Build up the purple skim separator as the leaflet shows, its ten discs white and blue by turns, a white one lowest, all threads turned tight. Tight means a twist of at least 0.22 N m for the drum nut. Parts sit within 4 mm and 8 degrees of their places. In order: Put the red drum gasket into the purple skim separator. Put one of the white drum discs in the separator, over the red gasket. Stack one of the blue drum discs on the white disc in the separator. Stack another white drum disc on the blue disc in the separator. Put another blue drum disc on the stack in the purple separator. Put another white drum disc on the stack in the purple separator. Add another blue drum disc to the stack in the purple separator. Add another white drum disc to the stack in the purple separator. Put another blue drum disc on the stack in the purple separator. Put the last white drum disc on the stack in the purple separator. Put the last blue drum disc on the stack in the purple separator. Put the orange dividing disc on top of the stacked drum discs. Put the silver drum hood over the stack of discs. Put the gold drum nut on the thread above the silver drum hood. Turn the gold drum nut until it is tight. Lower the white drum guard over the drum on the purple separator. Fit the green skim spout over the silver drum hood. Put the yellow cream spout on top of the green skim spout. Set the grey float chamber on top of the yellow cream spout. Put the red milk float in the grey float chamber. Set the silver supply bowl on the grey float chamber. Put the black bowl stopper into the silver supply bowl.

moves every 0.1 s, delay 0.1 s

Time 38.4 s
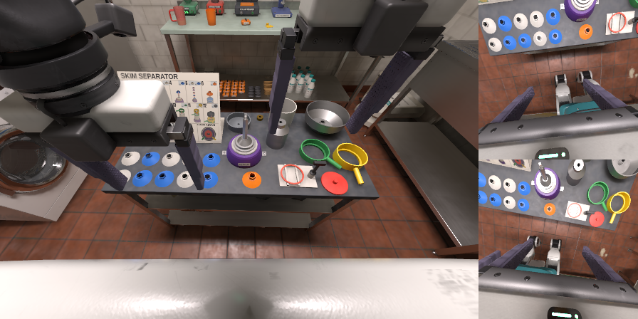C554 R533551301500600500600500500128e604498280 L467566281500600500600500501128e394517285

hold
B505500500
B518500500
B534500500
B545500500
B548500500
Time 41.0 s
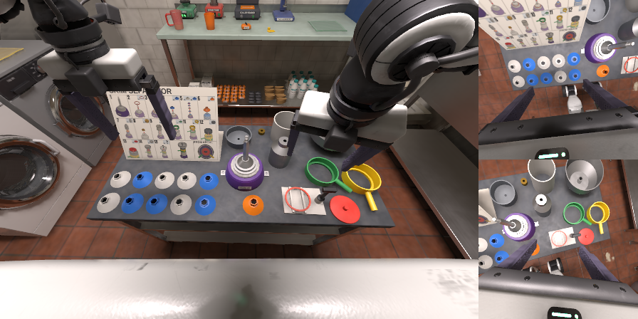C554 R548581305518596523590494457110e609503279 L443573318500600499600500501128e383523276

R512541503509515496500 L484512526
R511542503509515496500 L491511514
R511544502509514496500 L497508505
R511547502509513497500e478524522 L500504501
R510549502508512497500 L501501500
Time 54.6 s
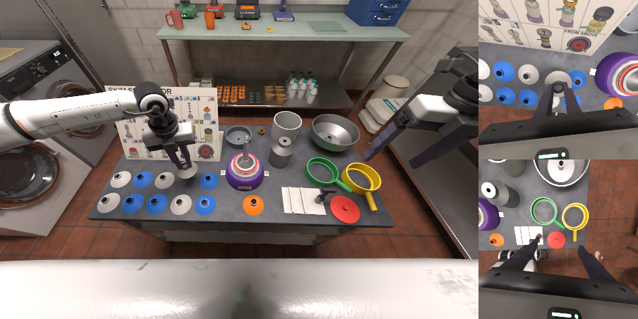C554 R601589311500600500598500480104e637530245 L454620328500600500597500523025e392544285

L534464505500505500500
L534464505500505500500
Re500500500 L535464505500505500500e528480516
L535465505500505500500
L534465505500505500500
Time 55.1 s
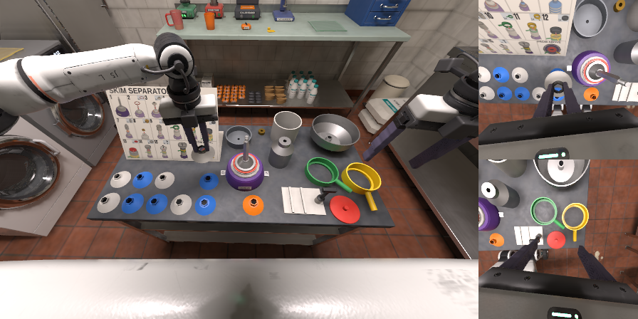C554 R601589311500600500598500480104e637530245 L473600331500600500599500514025e405535294

L534465505500505500500
L536466506500505500500
L539470506500505499500
L542481506500505499500
L542491506501506500500
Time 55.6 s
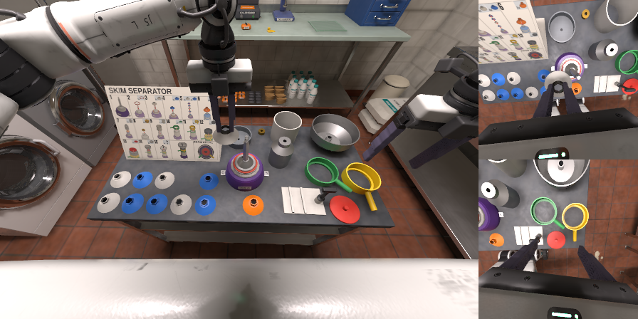C554 R601589311500600500598500480104e637530245 L493582334500600499600500504025e424525301

L534501505501505500500
L523507504
L511509502
L503507501
L500504500
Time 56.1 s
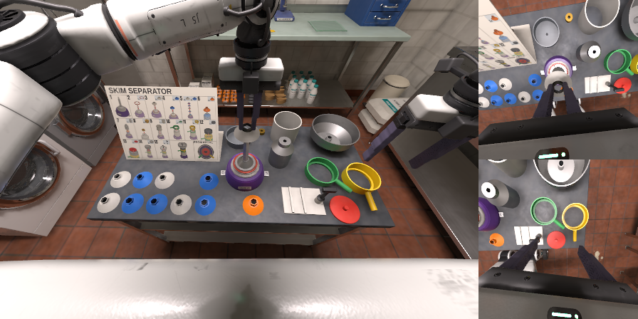C554 R601589311500600500598500480104e637530245 L507583336500600500600500498025e440525303

L499501500500501500500
hold
hold
L500506500
L500514500
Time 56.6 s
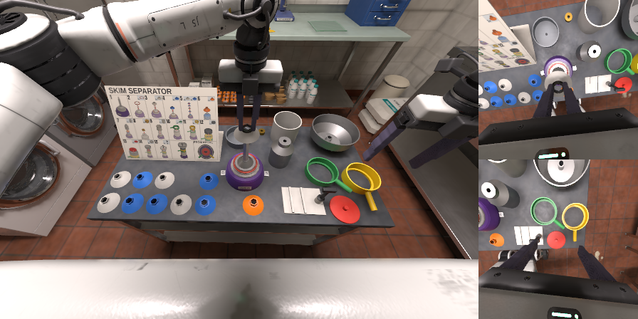C554 R601589311500600500598500480104e637530245 L507584336500600500600500497025e440525303

L500524500
L500531500
L500528500
L500521500
L500520500
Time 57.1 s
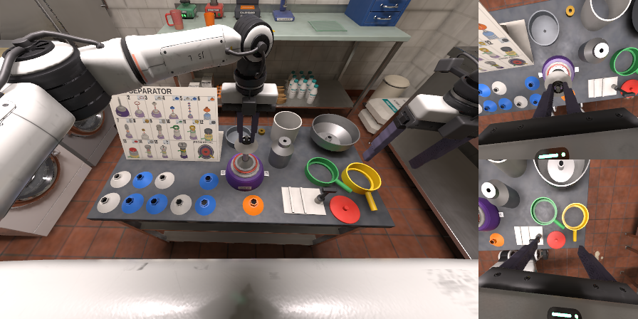C554 R601589311500600500598500480104e637530245 L507598336500600500600500498025e439532303

L500523500
L500531501
L500537500
L500535500
L500528500
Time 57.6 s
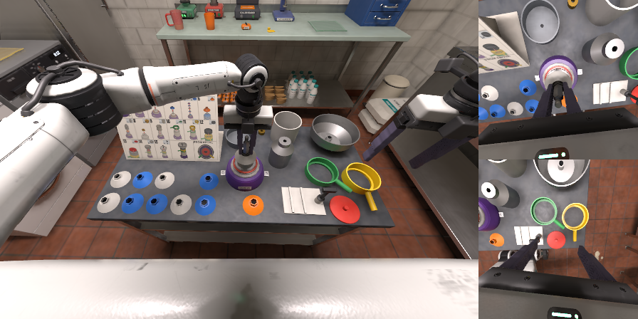C554 R601589311500600500598500480104e637530245 L507614336500600499600500498025e440540303

L500517500
L500509500500500500511
L500504500
hold
hold
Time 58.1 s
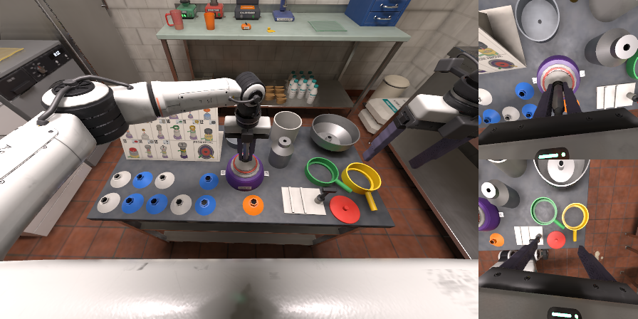C554 R601589311500600500598500480104e637530245 L507621336500600500600500498025e440544303

hold
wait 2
L500493500
L500484500
L500470501
L500458500
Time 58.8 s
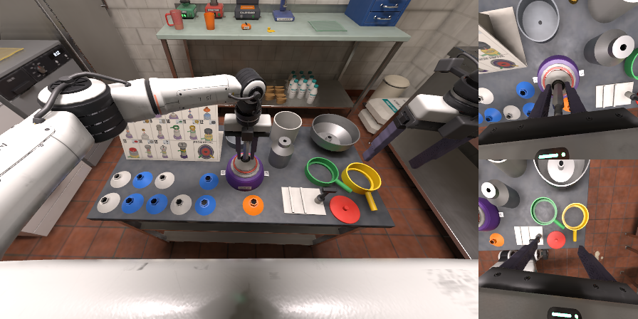C554 R601589311500600500598500480104e637530245 L507619336500600500600500497036e440543303

L500450500
L497448499
L487451496500503500500
L476459494500507500506
L470477493500509500500
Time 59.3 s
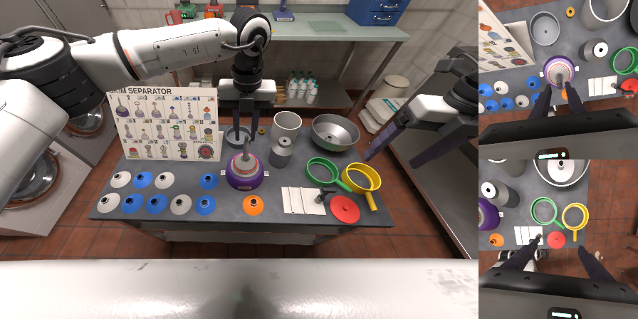C554 R601590311500600500598500480104e637530245 L504592335500600500600500496036e436529303

L469498492499510500500
L470520493499511501500
L471536493499511501500
L472543493500511500500
L472545493500511500500
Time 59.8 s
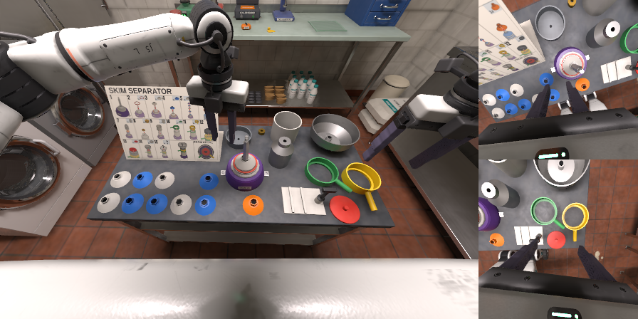C554 R601589311500600500598500480104e637530245 L488594331500600500597500476042e419531300

L472545493500511500500
L473545494500510500500
L476547494500508501500
L482548496500507501500
L489543498500505500500
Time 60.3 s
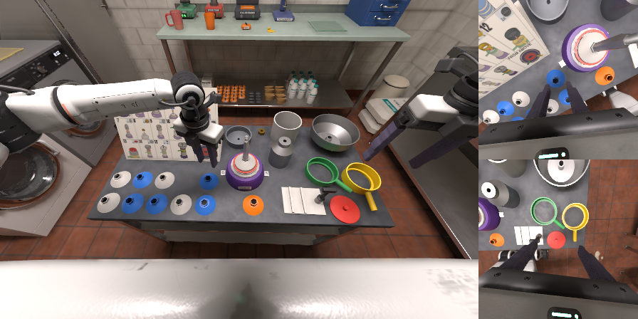C554 R601589311500600500598500480104e637530245 L473620327500600500591500458042e406544294

L495535499
L498522499
L500510500
L501504500
hold
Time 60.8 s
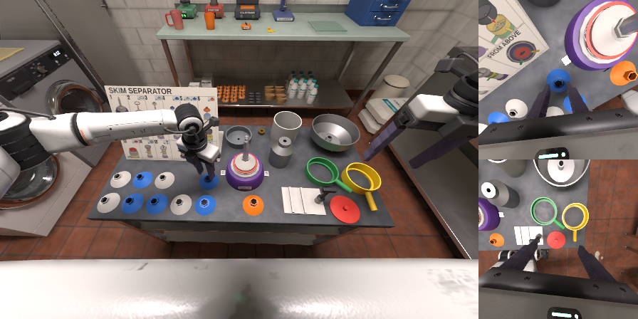C554 R601589311500600500598500480104e637530245 L470636327500600500589500454042e405551292

hold
hold
L500504500
L500510500
L500514500
L500515500
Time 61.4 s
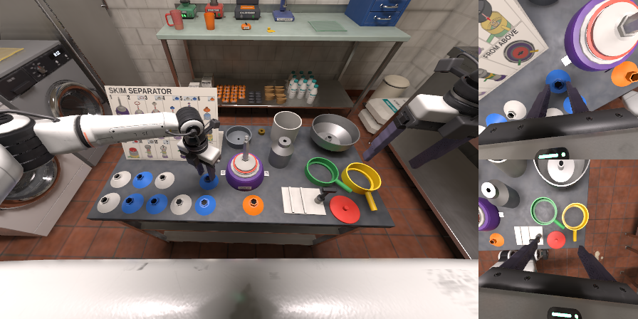C554 R601589311500600500598500480104e637530245 L470638327500600500589500454042e405552292

L500511500
L500505500500500500478
L500502500
L500502500
hold
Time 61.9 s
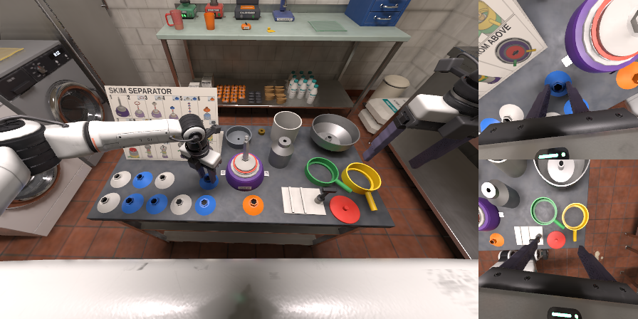C554 R601589311500600500598500480104e637530245 L470643327500600500589500454042e406555292

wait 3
L500500500500500500494
hold
hold
L500494500
L500486500
L501472501500499500500e497482503
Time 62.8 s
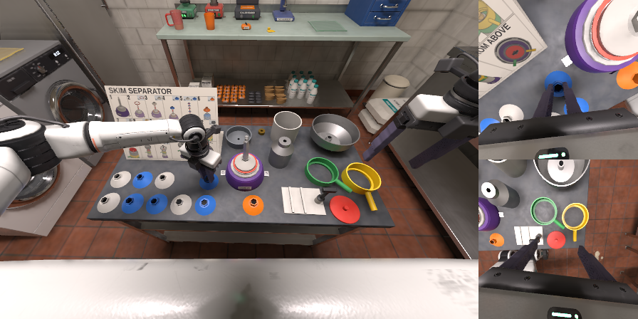C554 R601589311500600500598500480104e637530245 L470643326500600500589500454025e406555292

L503460501500498500500e498478504
L507453501499497500500
L511452502499495500500
L515452504500493500500
L517452504500492500500
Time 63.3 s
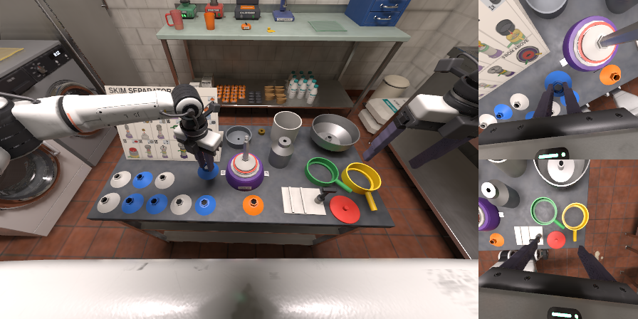C554 R601589311500600500598500480104e637530245 L472624327500600500590500457025e406544294

L518453504499491500500
L519454505499490500500
L520454505500490500500
L522455505500491500500
L528460507500490500500
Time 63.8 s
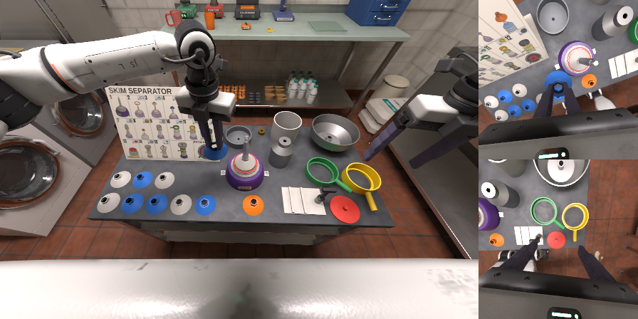C554 R601589311500600500598500480104e637530245 L483594330500600500597500475025e415532299

L535468509500489500500
L540481510501489500500
L540493510501490500500
L529504508501494500500
L517509505501497500500
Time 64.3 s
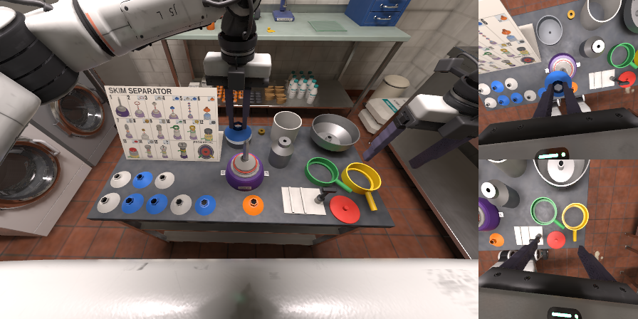C554 R601589311500600500598500480104e637530245 L502580335500600499600500495025e436524302

L507510502
L502507501
L500504500500500499500
hold
hold
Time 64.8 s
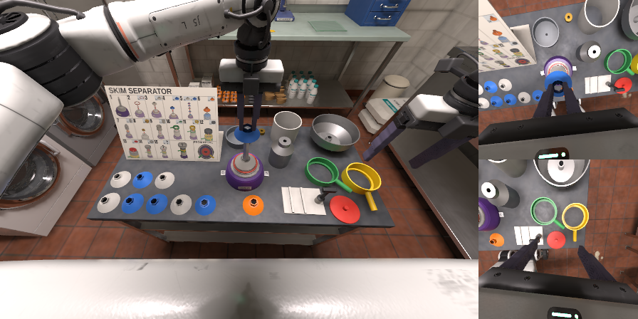C554 R601589311500600500598500480104e637530245 L507584336500600500600500498025e440525303

hold
L500506500
L500513500
L499523500
L499530500
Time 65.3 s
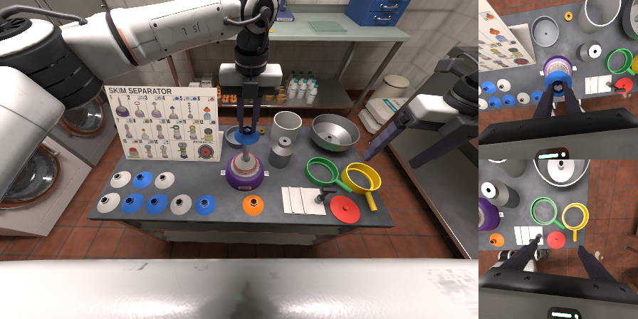C554 R601589311500600500598500480104e637530245 L507587336500600500600500498025e440527303

L500528500
L500521500
L500519500
L500521500
L500528500
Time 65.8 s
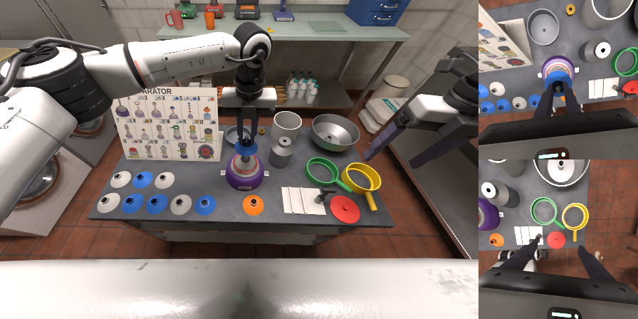C554 R601589311500600500598500480104e637530245 L507601336500600500600500498025e439534303

L500535500
L500533500
L500526500
L500516500
L500508500500500500511
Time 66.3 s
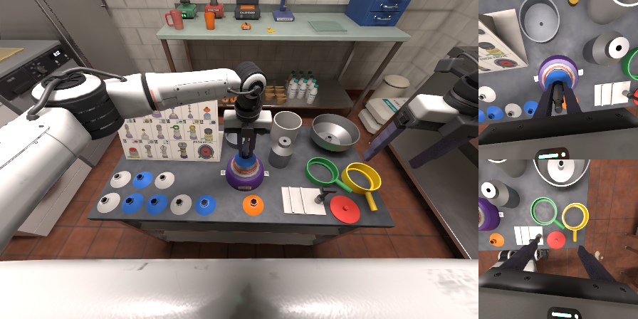C554 R601589311500600500598500480104e637530245 L507616336500600500600500498025e439542303

L500504500
hold
hold
hold
L500500500
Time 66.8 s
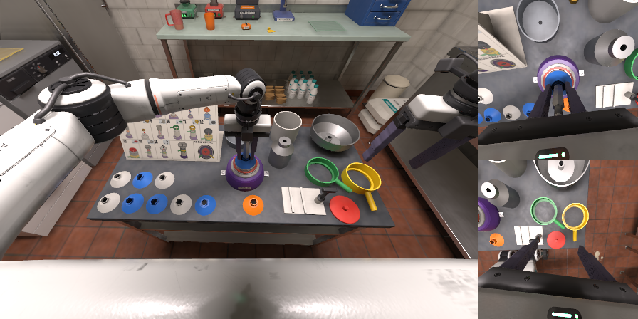C554 R601589311500600500598500480104e637530245 L507619336500600500600500498036e440544303

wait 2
L500494500
L500485500
L500471500
L500460500
L499453499
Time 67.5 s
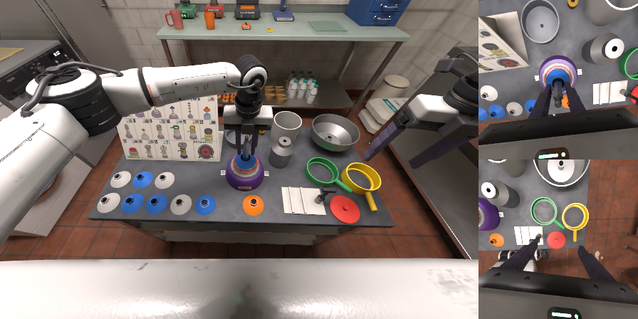C554 R601589311500600500598500480104e637530245 L507610336500600500600500498036e439540303

L496451497
L486454493500501500500
L476460487500502500506
L466472481499502501500
L460485478499502501500
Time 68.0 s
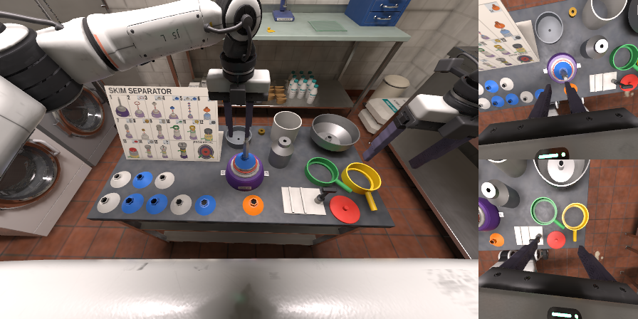C554 R601589311500600500598500480104e637530245 L499585331500600501600500496036e432527302

L458501477499503500500e453500488
L458514477499503500500e455506486
L461526479499503500500e459514485
L465532481499503501500e465517485
Re500497500 L466535481499502501500e468517482
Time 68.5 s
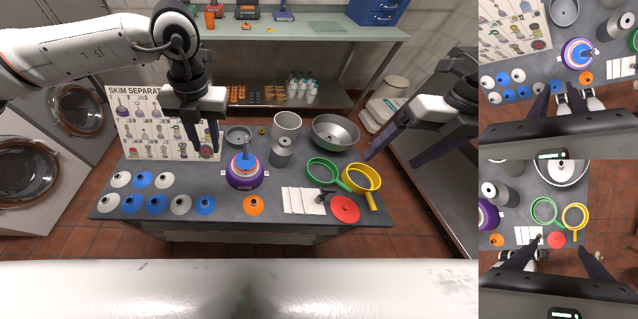C554 R601589311500600500598500480104e637530245 L477591319500600500600500491042e408529295

L466535481499502500500e467516480
L466534481500503500500
L466534481500503500500
L467534482
L468535483499502501500
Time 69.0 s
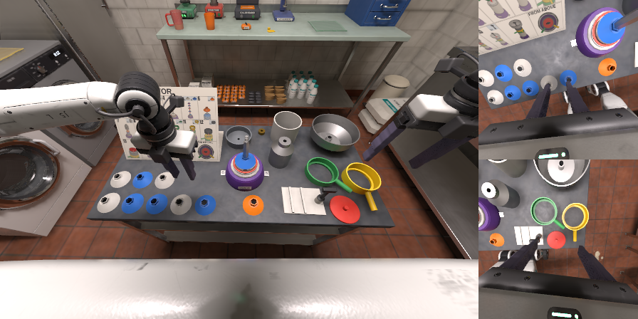C554 R601589311500600500598500480104e637529245 L458610309500600500599500486042e389538283

L473539485500503501500
L479542488
L487539493
L494532498
L499520499
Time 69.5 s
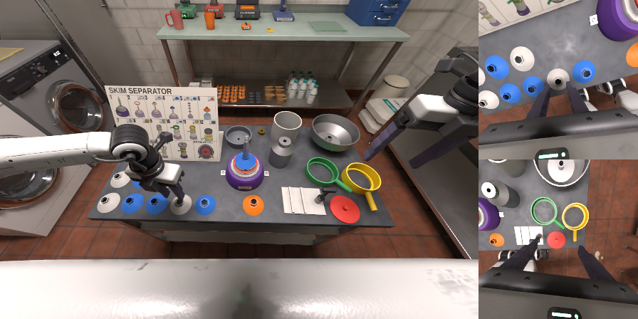C554 R601589311500600500598500480104e637529245 L447630302500600500599500483042e380546272

L500510500
L500504501500500500500
hold
hold
L500504500
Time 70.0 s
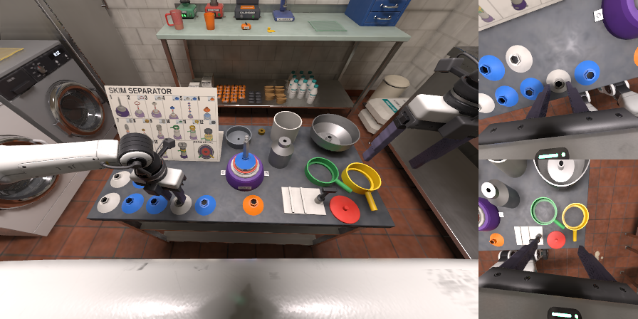C554 R601589311500600500598500480104e637529245 L446636302500600500599500483042e380549272

L500510499
L500514499500501500500
L500514500
L500510500
L500506500500500500478
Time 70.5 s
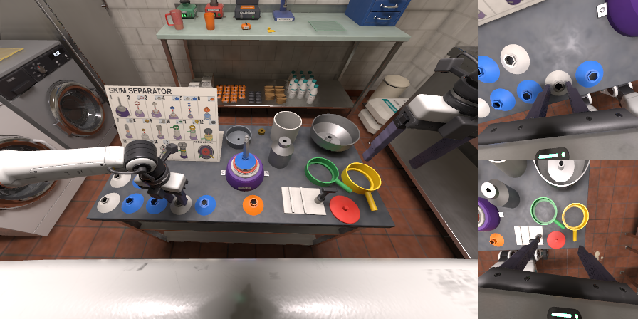C554 R601589311500600500598500480104e637529245 L446642302500600500598500482042e381551272

L500503500
L500502500
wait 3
L500500500500500500494
hold
hold
L500494500
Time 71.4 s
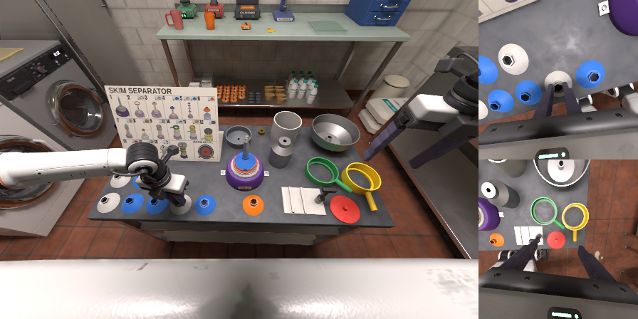C554 R601589311500600500598500480104e637529245 L446643302500600500598500482025e382552273

L500485501
L503471502
L508459504500499500500e499481505
L515455508
L522456511499499500500
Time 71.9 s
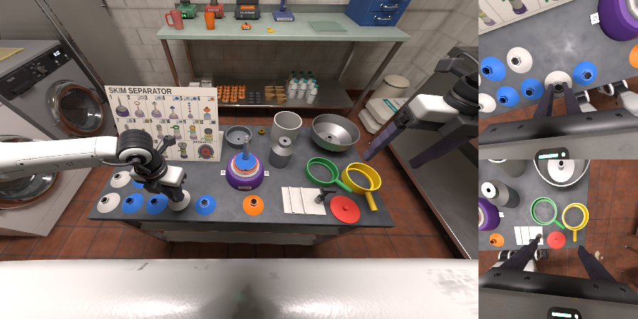C554 R601589311500600500598500480104e637529245 L448631303500600501599500483025e381547273

L528460515499498500500
L532463518500497500500
L534465519500497500500
L534465519500497500500
L534465519
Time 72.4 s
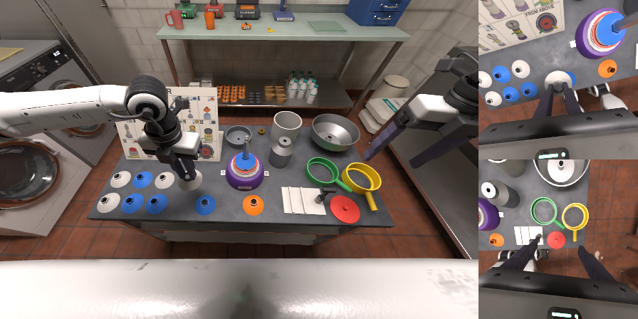C554 R601589311500600500598500480104e637529245 L462611311500600500599500486025e393539286

L534465519500498500500
L535466519500497499500
L535466519501497499500e536479515
L535468520501497500500
L537471521501497500500
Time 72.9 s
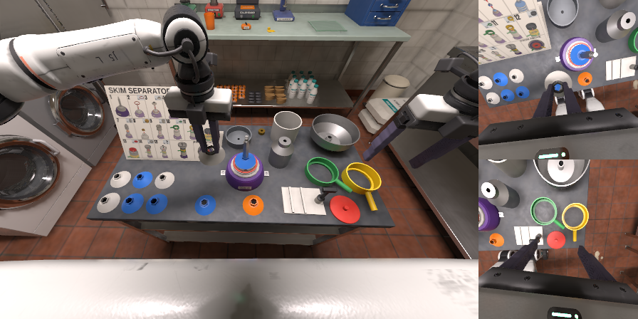C554 R601589311500600500598500480104e637529245 L483589322500600499600500492025e412529297

L541481522
L541492523501498500500
L534502519501497500500
L524507514501498499500
L512508508
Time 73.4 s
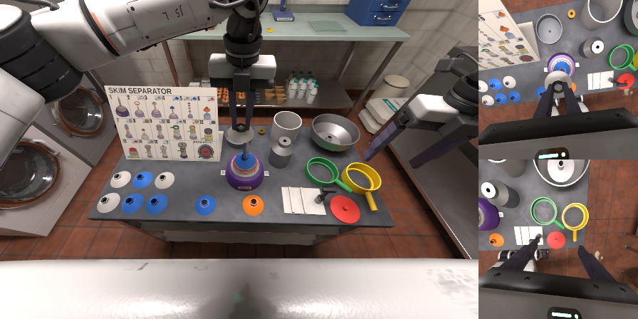C554 R601589311500600500598500480104e637529245 L502580333499600499600501496025e437524302

L503507503
L500505500
hold
hold
hold
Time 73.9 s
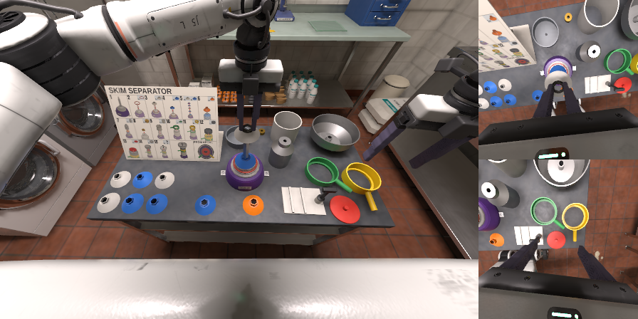C554 R601589311500600500598500480104e637529245 L507584336500600500600500498025e440525303

L500505500
L500512500
L499523501
L499530501
L500527500
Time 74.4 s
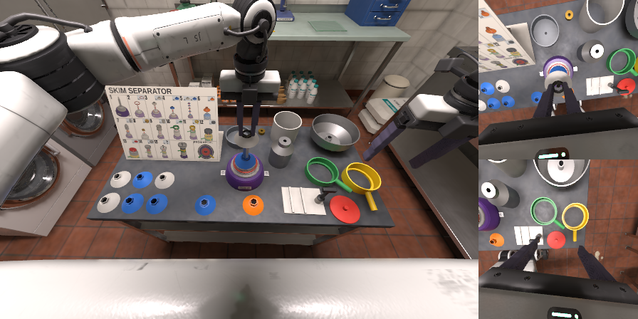C554 R601589311500600500598500480104e637529245 L507591336500600500600500498025e439528303

L500520500
L500518500
L500519500
L500526500
L500532500
